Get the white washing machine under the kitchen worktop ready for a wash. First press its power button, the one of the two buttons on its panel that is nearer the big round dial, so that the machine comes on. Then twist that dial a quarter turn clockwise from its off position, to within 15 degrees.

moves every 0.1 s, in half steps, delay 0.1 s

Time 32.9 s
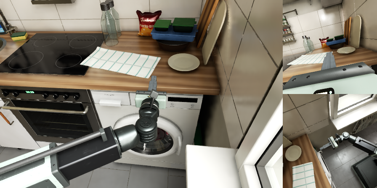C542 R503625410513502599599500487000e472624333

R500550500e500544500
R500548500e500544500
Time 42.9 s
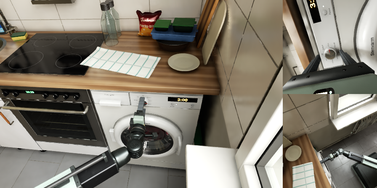C542 R488680425513500599500600500076e458680343

R488500416500498500500
R492500430
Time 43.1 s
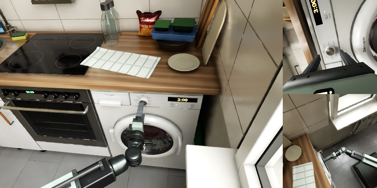C542 R486680415513500599500600500076e456680335

R494500450
R497500470
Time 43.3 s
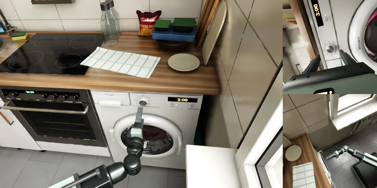C542 R486680408513499599500600501076e455680330

R499500488
hold
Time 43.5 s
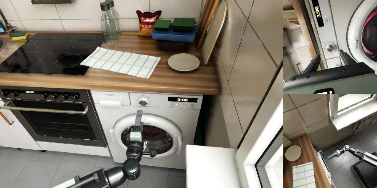C542 R485680406512500599500600501076e455680328

hold
hold
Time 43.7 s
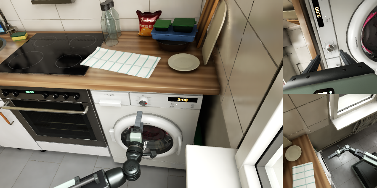C542 R485680406512500599500600500076e455680328

hold
hold
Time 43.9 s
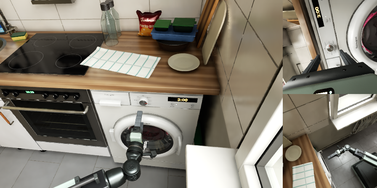C542 R485680406512500599500600500076e455680328

hold
hold
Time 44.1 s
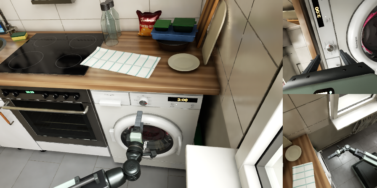C542 R485680406512500599500600500076e455680328

hold
hold
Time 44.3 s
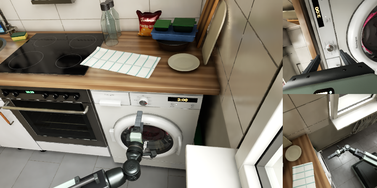C542 R485680406512500599500600500076e455680328

done
